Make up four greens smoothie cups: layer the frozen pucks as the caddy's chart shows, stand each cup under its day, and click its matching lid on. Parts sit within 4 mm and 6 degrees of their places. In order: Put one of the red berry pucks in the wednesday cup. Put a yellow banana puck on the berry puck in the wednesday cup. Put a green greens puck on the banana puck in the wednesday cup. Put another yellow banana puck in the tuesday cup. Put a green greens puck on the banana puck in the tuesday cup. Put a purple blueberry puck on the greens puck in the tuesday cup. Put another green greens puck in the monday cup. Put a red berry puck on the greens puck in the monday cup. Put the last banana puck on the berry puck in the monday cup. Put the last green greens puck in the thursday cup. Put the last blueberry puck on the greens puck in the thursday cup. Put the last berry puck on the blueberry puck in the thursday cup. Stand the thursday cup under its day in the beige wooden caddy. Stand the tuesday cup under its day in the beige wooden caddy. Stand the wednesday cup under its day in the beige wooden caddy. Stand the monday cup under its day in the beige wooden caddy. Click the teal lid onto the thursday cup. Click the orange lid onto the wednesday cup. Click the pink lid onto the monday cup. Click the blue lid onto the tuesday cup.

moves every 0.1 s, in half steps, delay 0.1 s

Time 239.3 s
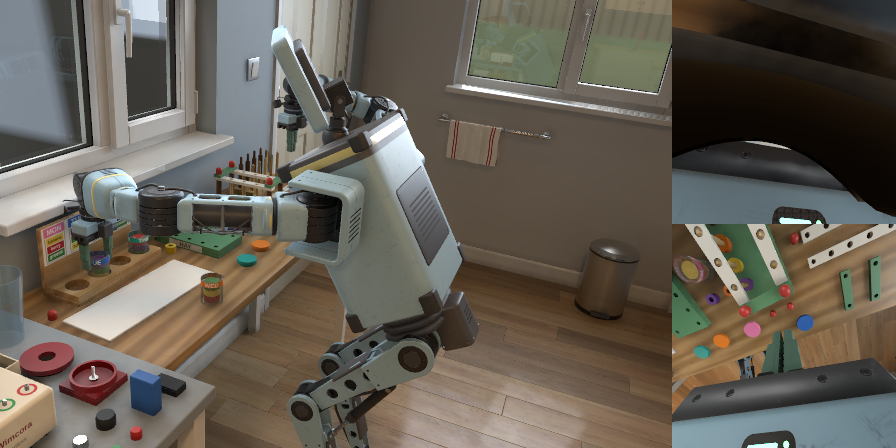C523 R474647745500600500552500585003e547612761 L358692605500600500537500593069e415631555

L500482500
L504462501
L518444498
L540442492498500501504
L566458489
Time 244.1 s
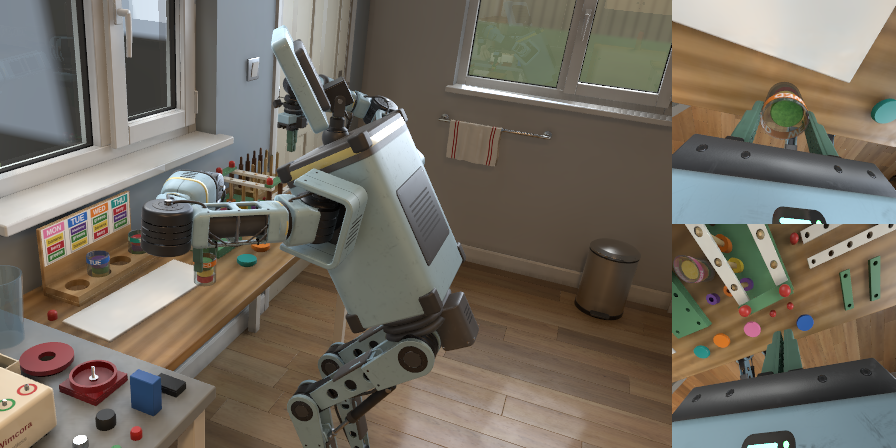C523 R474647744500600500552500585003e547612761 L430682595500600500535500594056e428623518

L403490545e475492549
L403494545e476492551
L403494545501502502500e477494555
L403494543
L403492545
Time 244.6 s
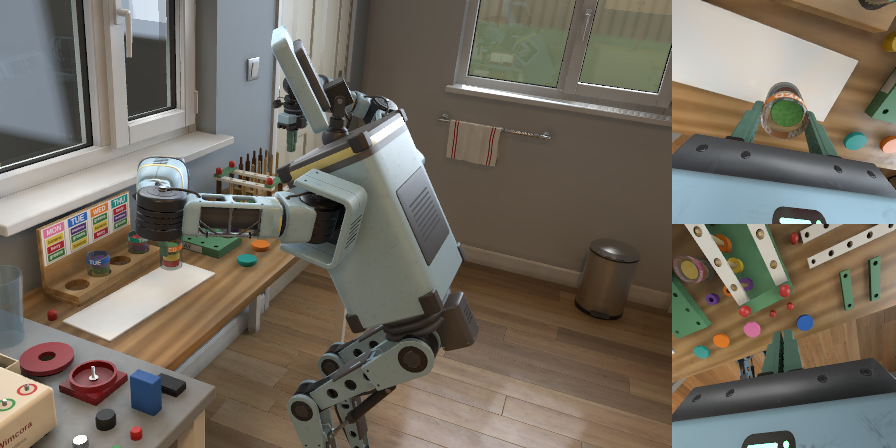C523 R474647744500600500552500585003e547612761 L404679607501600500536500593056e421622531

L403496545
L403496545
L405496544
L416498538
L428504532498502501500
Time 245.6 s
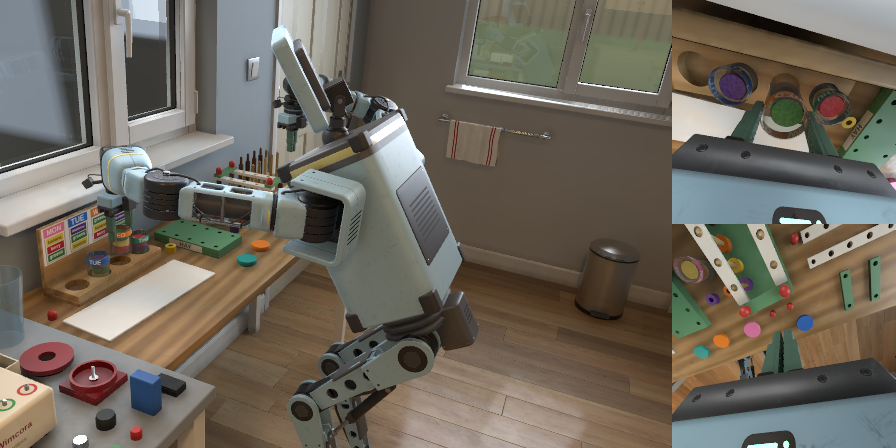C523 R474647745500600500552500585003e547612761 L367681623500600500537500593056e415625564

L496502501
hold
hold
hold
L497512499
L496522499
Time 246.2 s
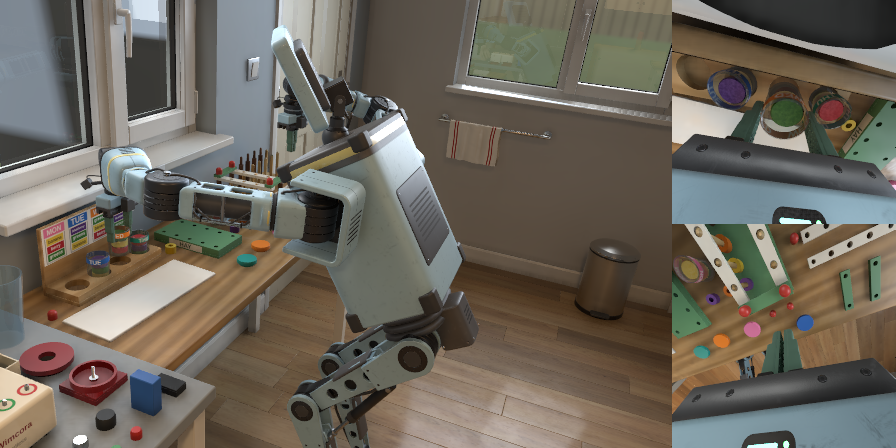C523 R474647745500600500552500585003e547612761 L366681624500600500537500593056e415626565

L497530499
L498528501
L498528501
L500526500
L501522497
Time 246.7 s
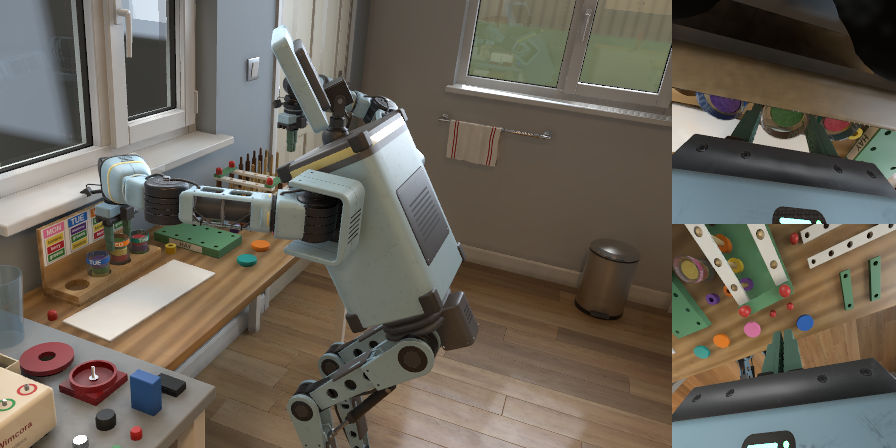C523 R474647744500600500552500585003e547612761 L365688624500600500537500593056e415629566

L501516497e501502496
L502510499e502496495
L502506499
hold
L500504500500500500500
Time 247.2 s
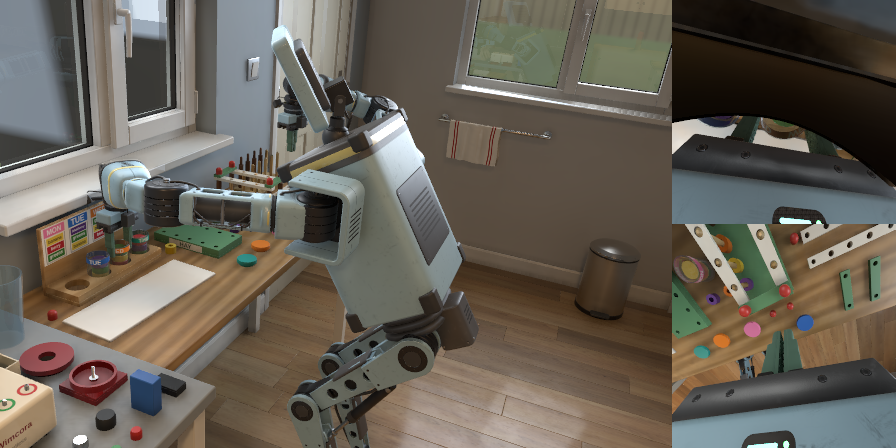C523 R474647744500600500552500585003e547612761 L366692623500600500537500593056e415630565

hold
hold
L502502499
L504500499
hold
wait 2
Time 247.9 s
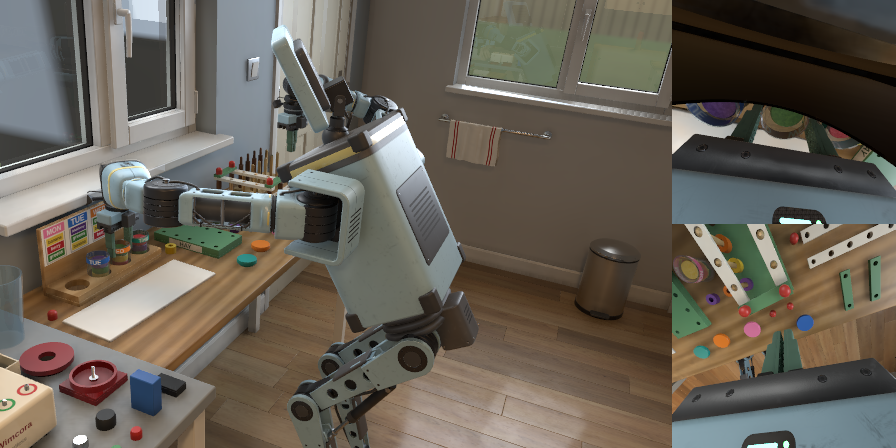C523 R474647745500600500552500585003e547612761 L366692623499600500537500593056e415630565

L502500499
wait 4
L504502499499500498512
hold
hold
hold
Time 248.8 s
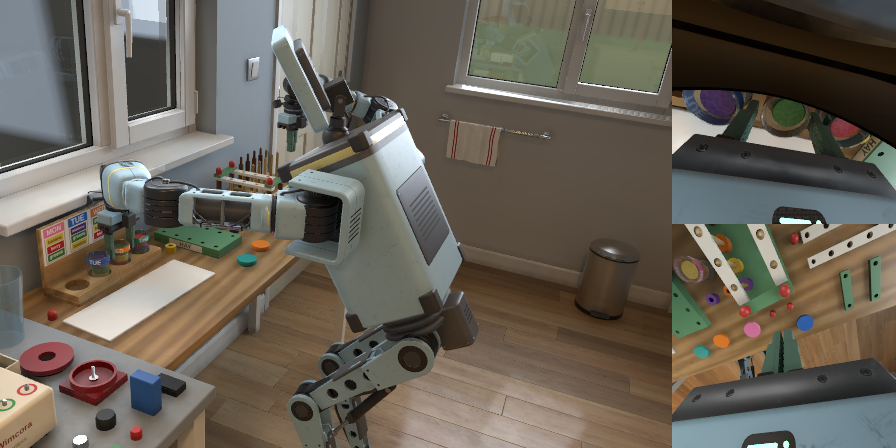C523 R474647744500600500552500585003e547612761 L367692623500600500537500593068e415630564

hold
hold
L498486501
L498472501
L500466500
L500470500
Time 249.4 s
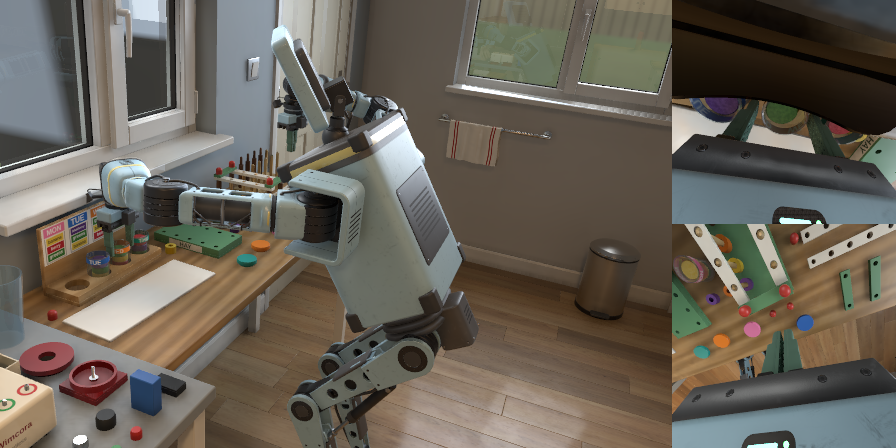C523 R474647744500600500552500585003e547612761 L366690623500600500537500593068e415629565

L500478500
L500488500
hold
hold
L500500500500500500460
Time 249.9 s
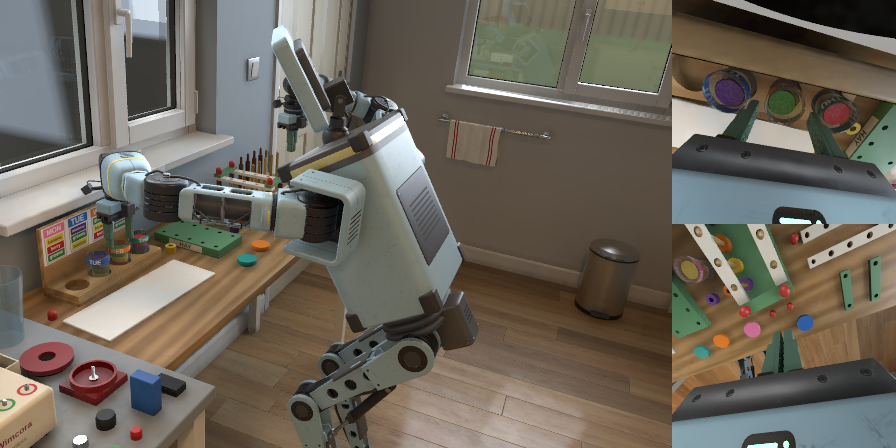C523 R474647744500600500552500585003e547612761 L366685623500600500537500593068e415626564

L500500500500500500460
L500500500500500500460
L500500500500500500460
hold
hold
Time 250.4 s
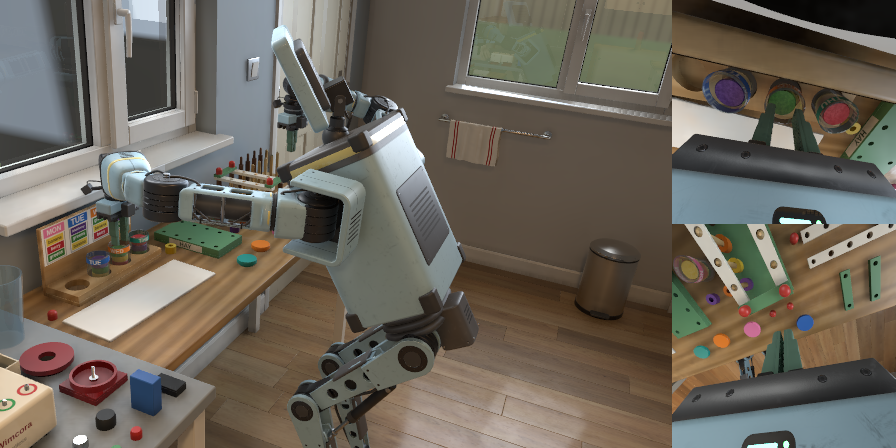C523 R474647745500600500552500585003e547612761 L366685623500600500537500593018e415626564

hold
hold
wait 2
L496514508
L495528515
L496530512
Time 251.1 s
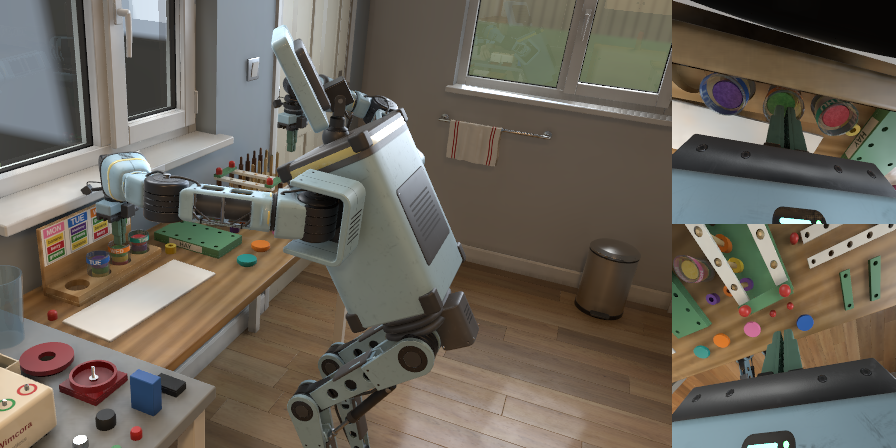C523 R474647744500600500552500585003e547612761 L366687624500600500537500593003e415627565

L497518503
L501508497
hold
L503508497
L502506495
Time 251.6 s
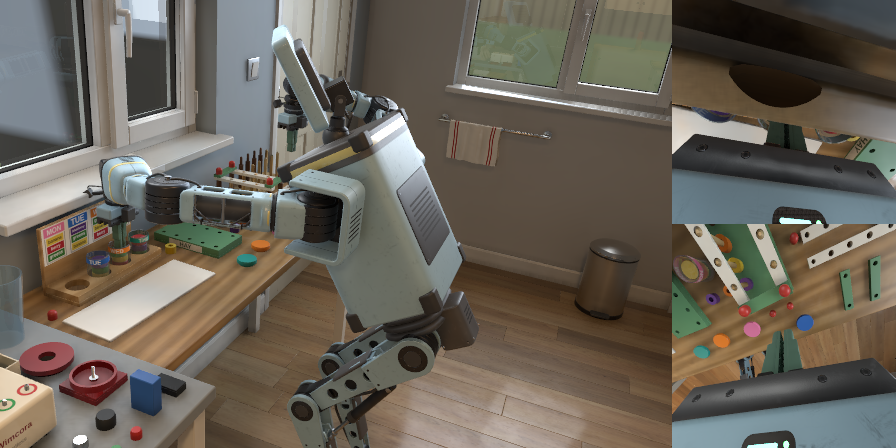C523 R474647745500600500552500585003e547612761 L366689625500600500537500593003e415629567

L502500495
L501492497
L501482497
L500474500
L500482500
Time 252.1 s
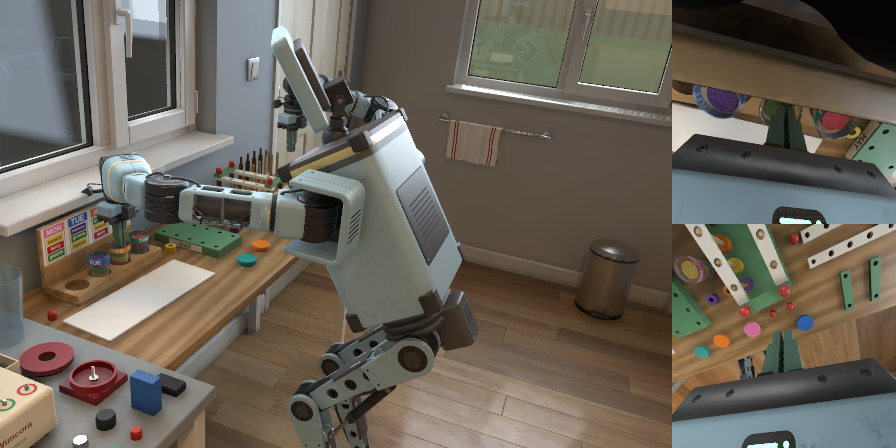C523 R474647744500600500552500585003e547612761 L366687624500600500537500593003e415628566

L500492500
hold
hold
L499516498
L497530497
L497530497
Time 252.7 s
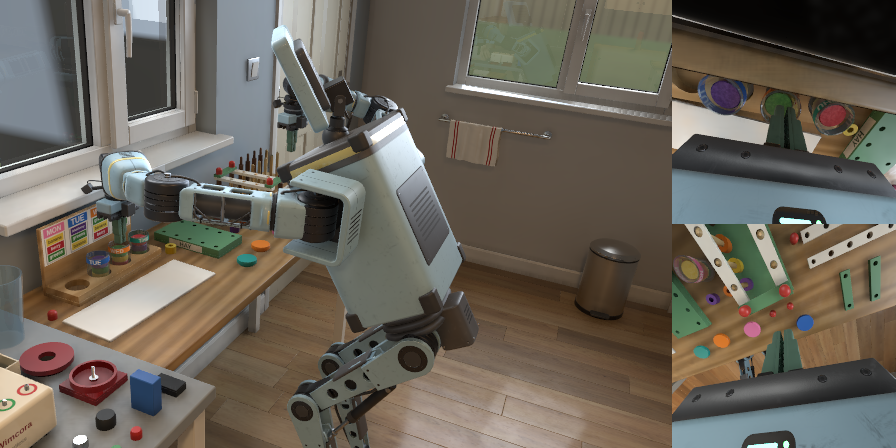C523 R474647745500600500552500585003e547612761 L366686624500600500537500593003e415627566

L500518500
L501512502
L501512504
L500512506
L501510508
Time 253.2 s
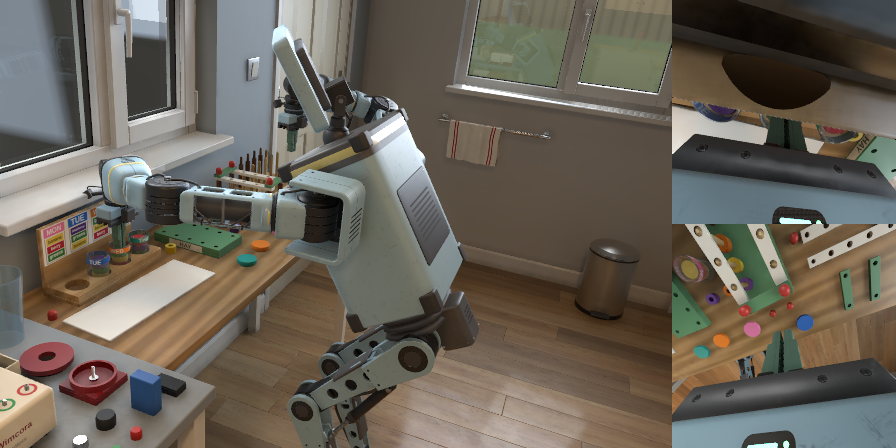C523 R474647744500600500552500585003e547612761 L366689624500600500537500593003e415629566

L502504506
L501496504
L501482502
L501472502
L500478500
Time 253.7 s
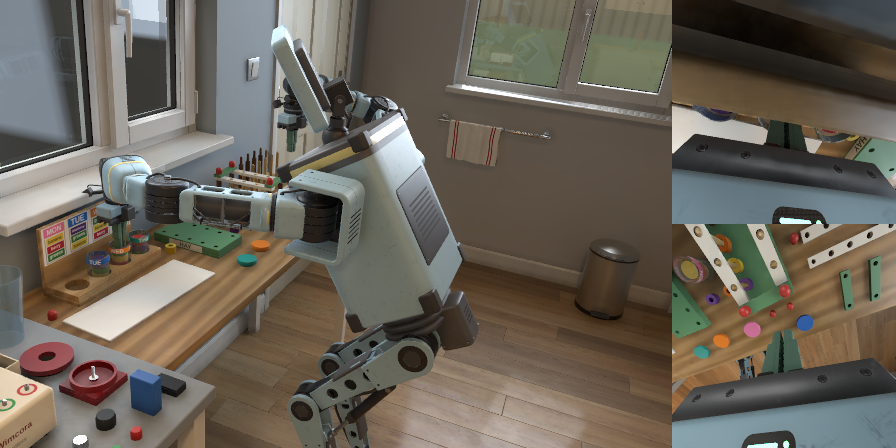C523 R474647745500600500552500585003e547612761 L366688625500600500537500593003e415628567

hold
hold
hold
L500484500
L500464500
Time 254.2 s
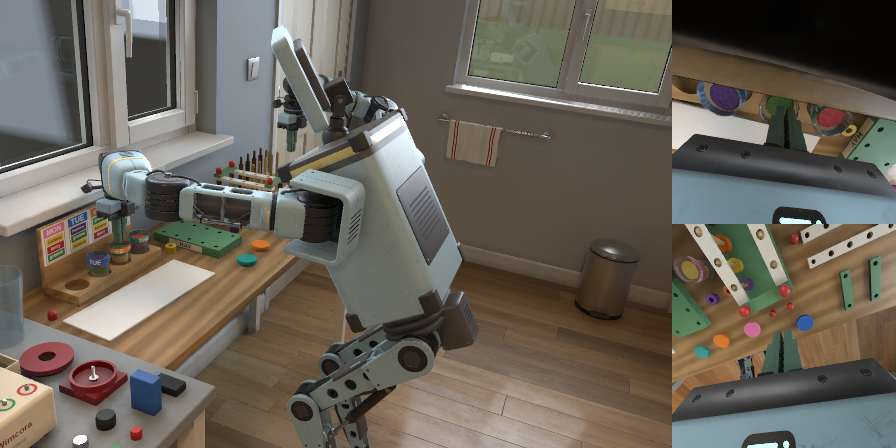C523 R474647745500600500552500585003e547612761 L366685625500600500537500593003e415627567

L500440500
L500426500
L498410501
L501402502
L500400500
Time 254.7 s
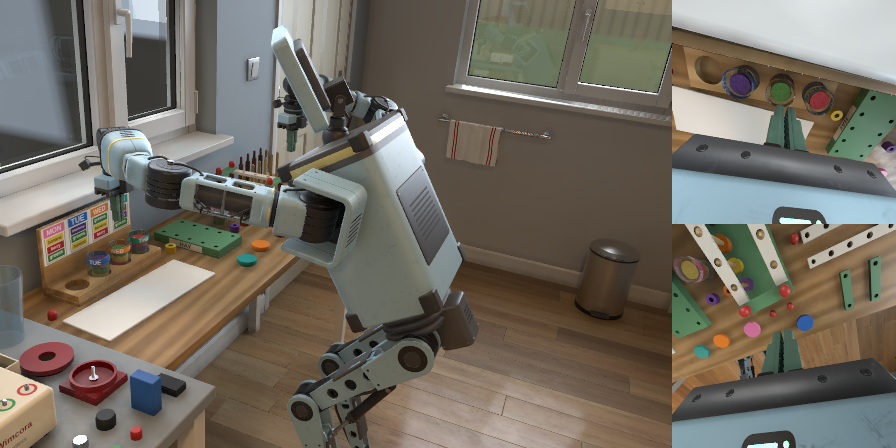C523 R474647744500600500552500585003e547612761 L366663625500600500537500593003e416617568

L500404500
L498414501
L498428501498500501500
L500450500
L500468500
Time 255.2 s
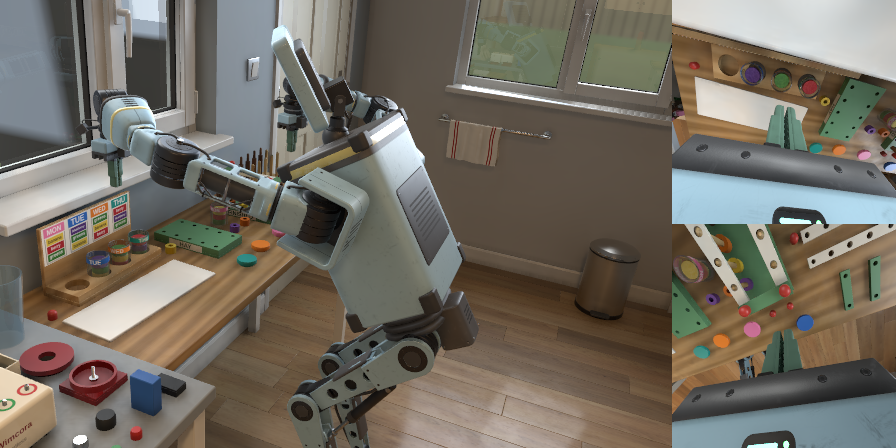C523 R474647745500600500552500585003e547612761 L366642625500600500537500593003e419607574

L500486500
hold
hold
B500500499
B500497490
B501493473
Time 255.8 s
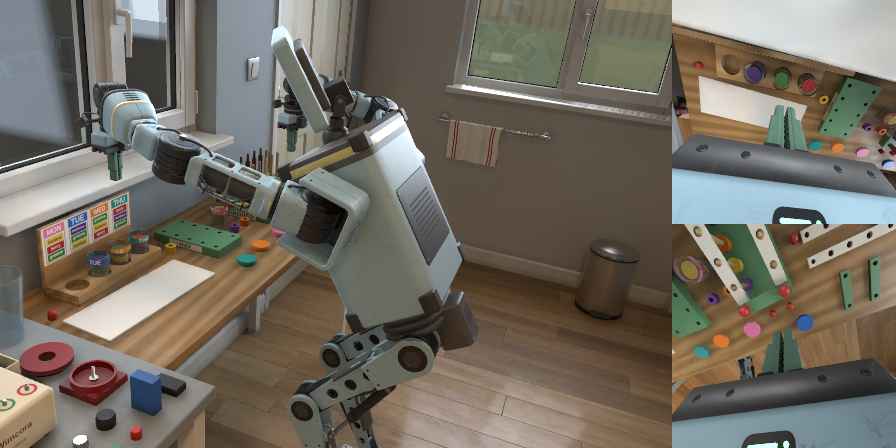C523 R474647745500600500553500585003e547612761 L366640626500600500537500593003e419606575

B501489455
B502486443
B502484438
B501484439
B501486447
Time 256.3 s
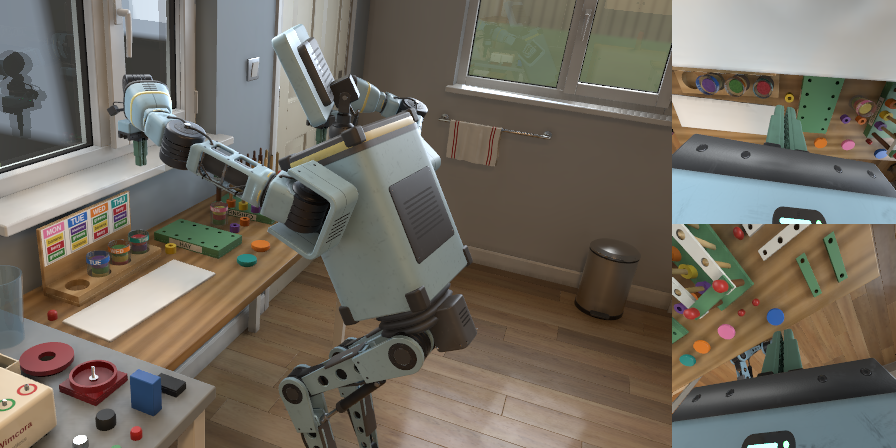C523 R502647761500600500567500574003e573612763 L373640664500600500554500584003e416606601

B501490462
B501496481
hold
hold
hold
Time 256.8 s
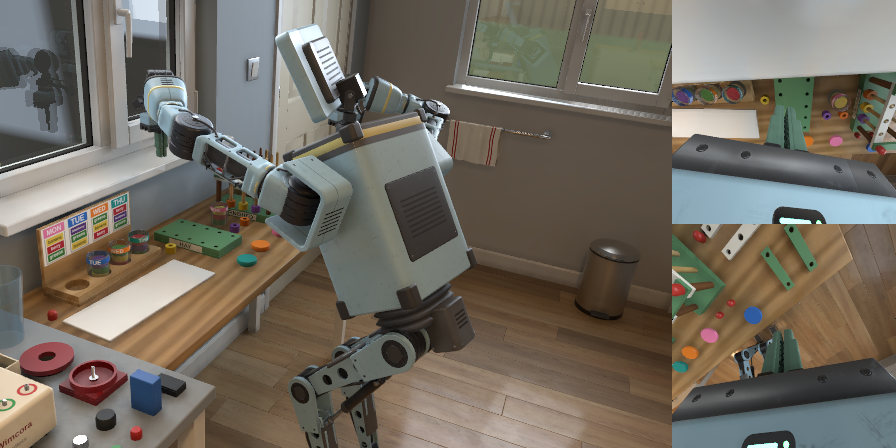C523 R516647767500600500574500567003e591612762 L379640682500600500561500579003e417606619

hold
hold
hold
hold
L512508511500498500500
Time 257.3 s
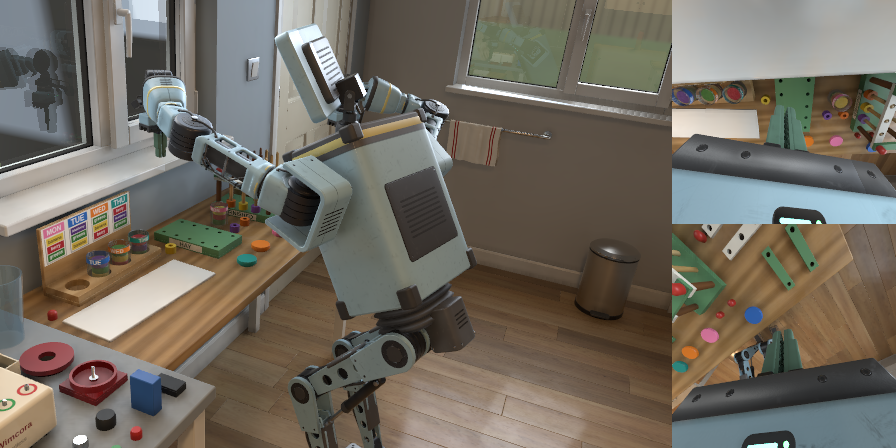C523 R517647767500600500574500567003e591612762 L379640683500600500561500579003e417606619

L528518524500494500540
L543530538500490500540
L553542547500488500540
L561556553500488500540
L564566556502488499540
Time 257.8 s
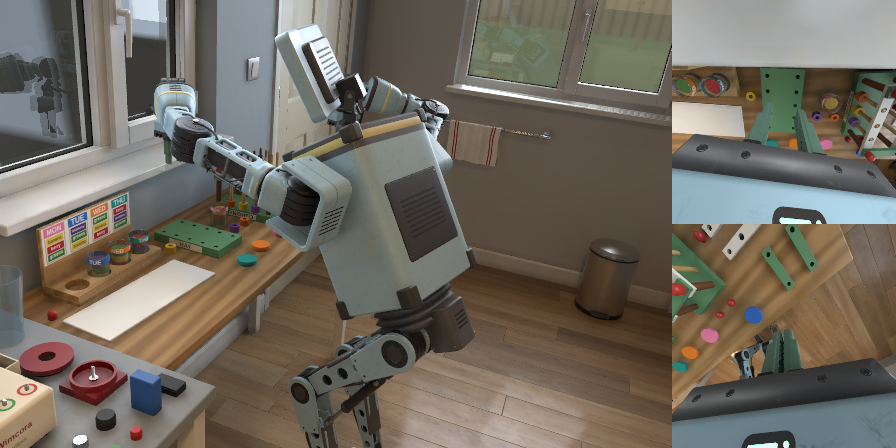C523 R517647767500600500574500567003e591612762 L389648691500600500555501583039e417609622

L564572554502486499527
L562572555500486500500
L562572555500486500500
L562572555499488498500
L560570551501488497500
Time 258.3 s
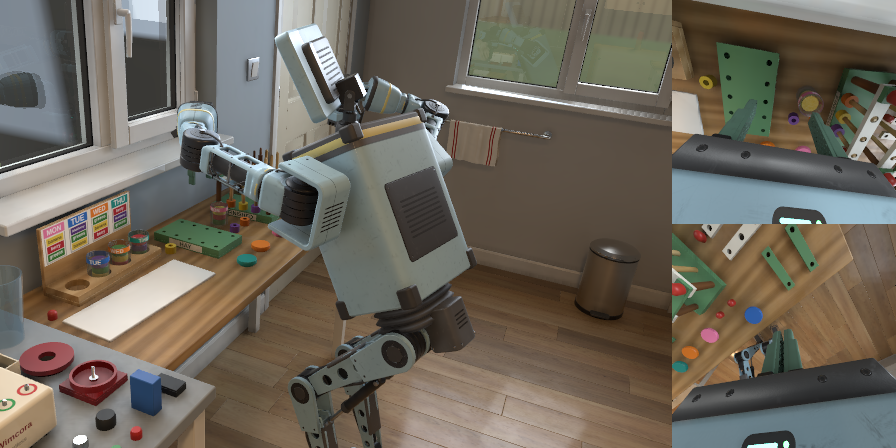C523 R517647767500600500574500567003e591612762 L407669708500600499543501590073e422620633

L555566546502488499500
L543556538500490500500
L533544528500494500500
L521530518500496500500
L512518509
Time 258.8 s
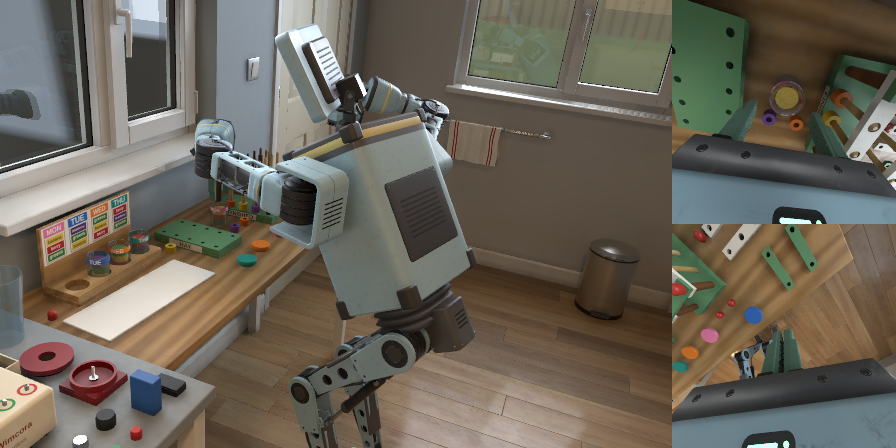C523 R517647767500600500574500567003e591612762 L418682717500600500536500593073e427626641

L504508505
hold
L501502502
hold
hold
hold
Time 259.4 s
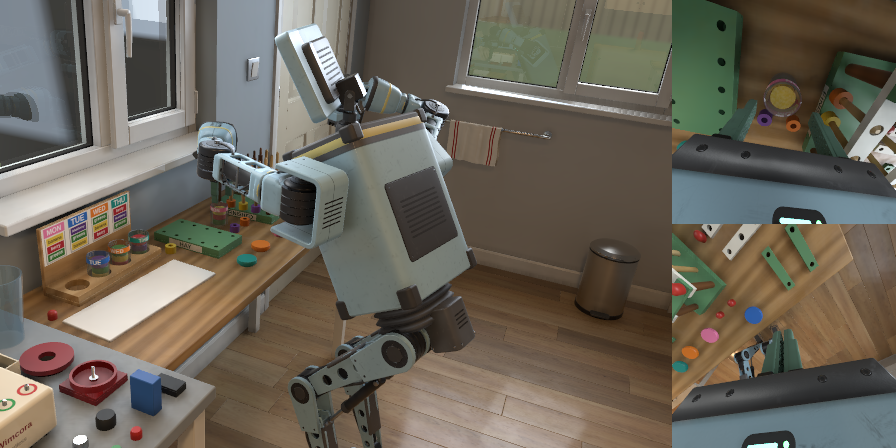C523 R517647767500600500574500567003e591612762 L418684718500600500536500593073e429628642

L497508499
L496516499
L491526499
L489534500
L494538500
L498538501
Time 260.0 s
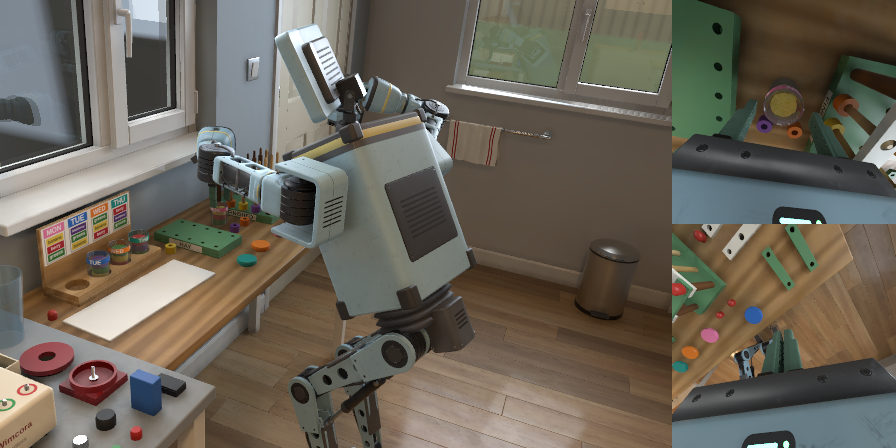C523 R517647767500600500574500567003e591612762 L416690718500600500536500593073e429631643

L500528500
L500516500
hold
hold
L500500500502498499480
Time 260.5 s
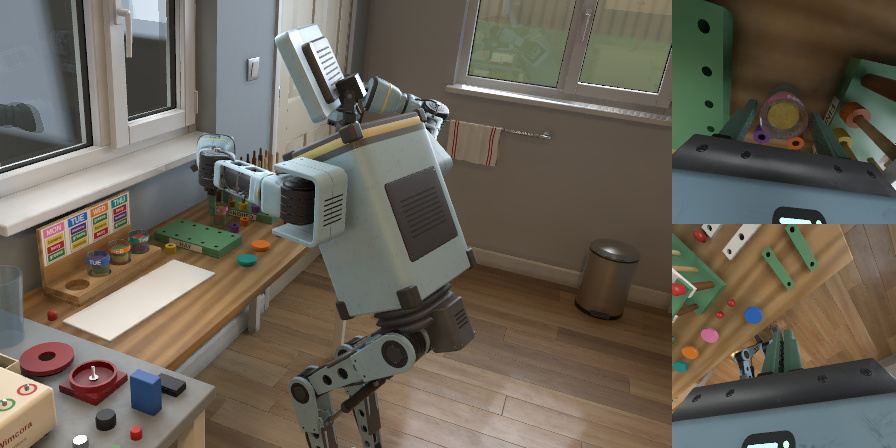C523 R517647767500600500574500567003e591612762 L417695718500600500536500593073e429634643

hold
L499500498500500500500
L500500500
hold
hold
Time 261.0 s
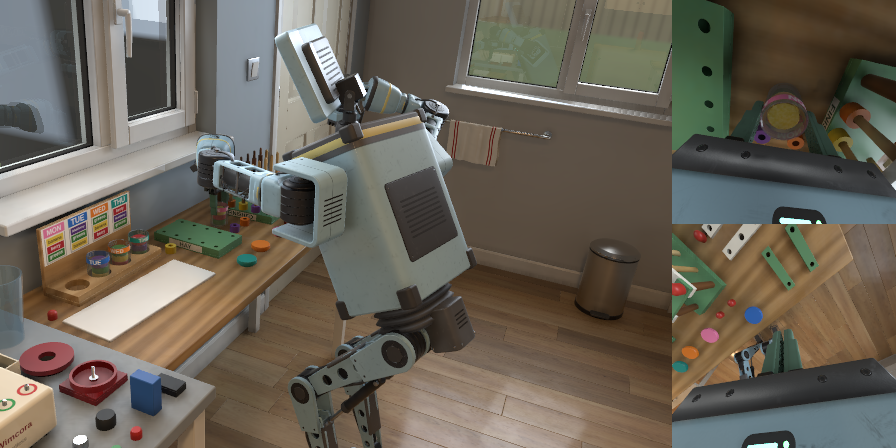C523 R517647767500600500574500567003e591612762 L416695718500600500535500594056e429634642

L500490500500500500497
L500476500500500500497
L497460497500500500497
L494450489
L483444470
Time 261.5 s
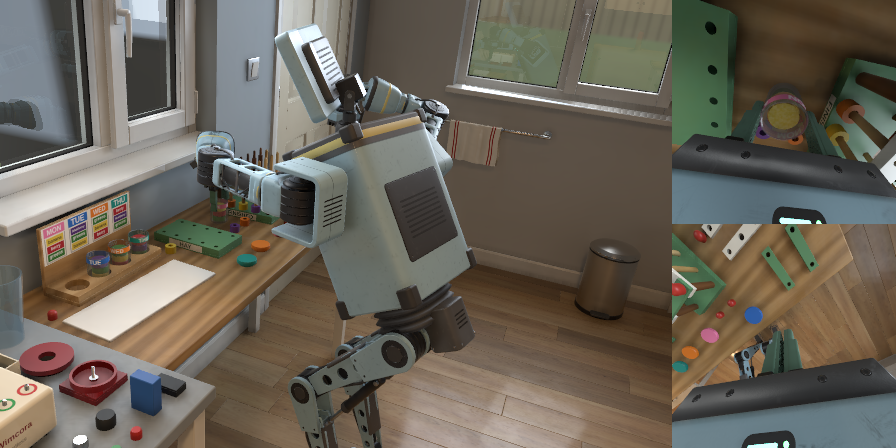C523 R517647767500600500574500567003e591612762 L416691717500600500536500593056e428631642

L473446448
L459456425e446468426
L451468409500500500500e443474406
L448476402e448482400
L448476402e457484403
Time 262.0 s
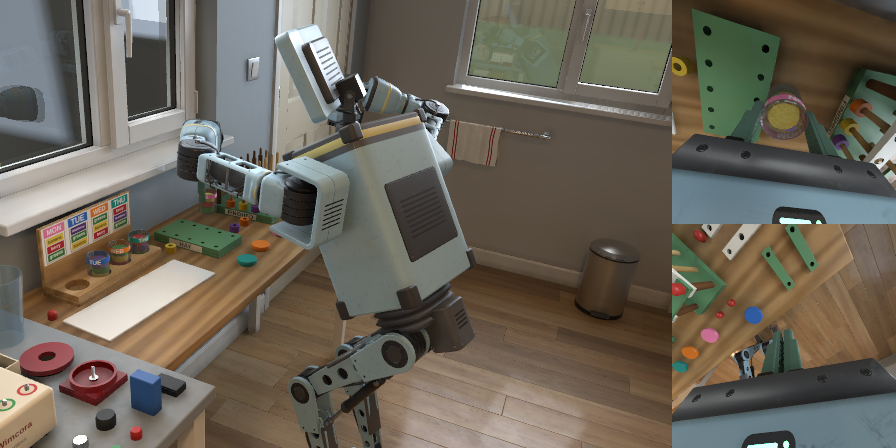C523 R517647767500600500574500567003e591612762 L408679702500600500535500594056e417624626

L448476402
L448476402
L448478402
L448478402499500503500
L448478402
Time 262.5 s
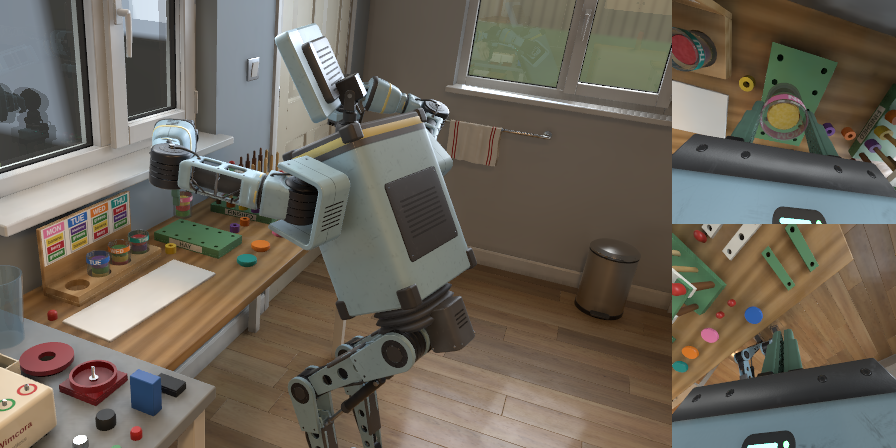C523 R517647767500600500574500567003e591612762 L395673675501600501535499593056e408621600

L448480400
L448486400e500494415
L448492400e506496421
L449496399e508504421
L449500397e510510426
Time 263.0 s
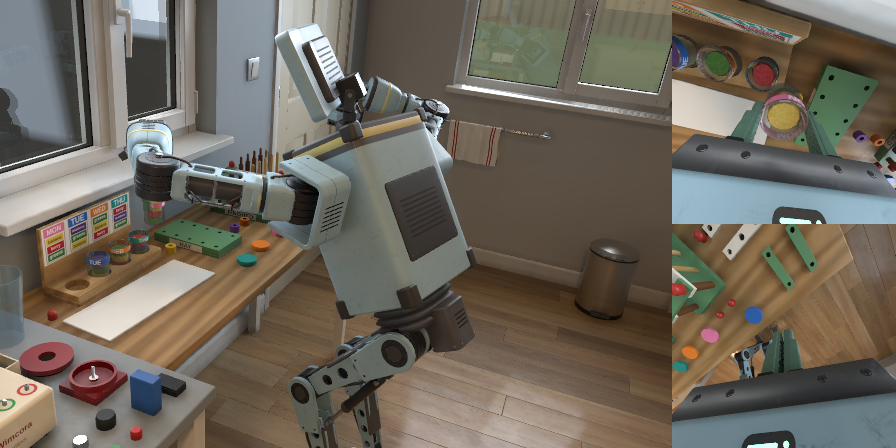C523 R517647767500600500574500567003e591612762 L382668648500600501536500593056e407619577

L448498400e514506431
L448500400e516506437
L448498400e516506443
L447498398498500501500e518502449
L447498398
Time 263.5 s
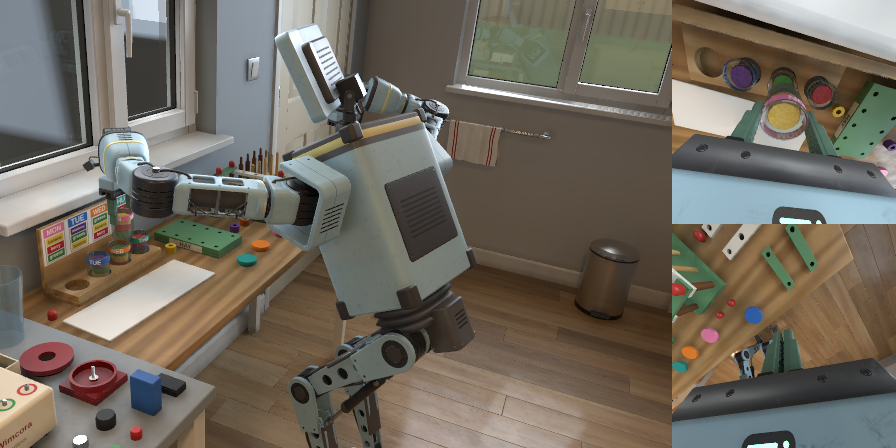C523 R517647767500600500574500567003e591612762 L368669621500600501536499593056e411622558

L449500399
L450502401
L451506403
L459524421
L472542446
